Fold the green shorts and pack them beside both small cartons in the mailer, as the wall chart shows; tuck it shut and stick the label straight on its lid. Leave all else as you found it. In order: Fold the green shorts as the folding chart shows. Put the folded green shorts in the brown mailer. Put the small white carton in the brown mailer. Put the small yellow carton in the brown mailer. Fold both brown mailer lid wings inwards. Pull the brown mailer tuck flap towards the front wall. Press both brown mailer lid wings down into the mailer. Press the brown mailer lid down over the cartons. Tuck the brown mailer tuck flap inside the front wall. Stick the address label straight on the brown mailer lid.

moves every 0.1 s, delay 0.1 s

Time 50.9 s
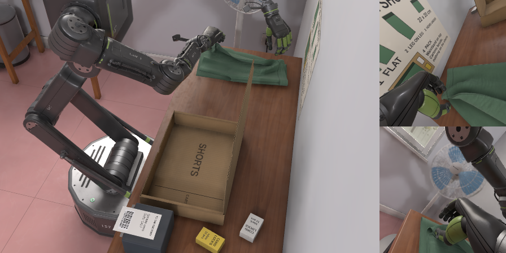C547 R522753609522586546538449577025t515527624i521567626m504567625r488568621l472569609e479706499 L583742584504600493451508587029t515475625i521431625m504431625r488430621l473429609e500691631

R499498505502500499500 L490493497501503500500
R499498505502500499500 L490494498501503501500
R499498505502499499500 L491495498501503501500
R499498506 L492495498501502501500
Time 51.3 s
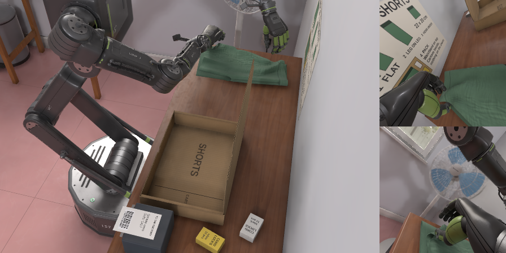C547 R523752612523585548537447576025t515527624i521567626m504567625r488568621l472569609e478707501 L579740583503600494454507589029t515475625i521431625m504431625r488430621l473429609e499691633

R499499505501499499500 L493495498501502500500
R499498505502499499500 L494495498501502500500
R499499503 L495497499
hold
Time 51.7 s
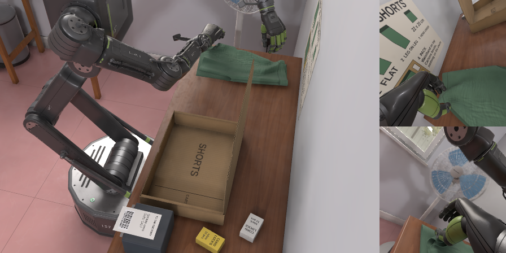C547 R523752615523583550535445576025t515527624i521567626m504567625r488568621l472569609e477707503 L577739583502600495457505590029t515475625i521431625m504431625r488430621l473429609e498691635

hold
L499498499
hold
R499498499
R498496500
R497494500
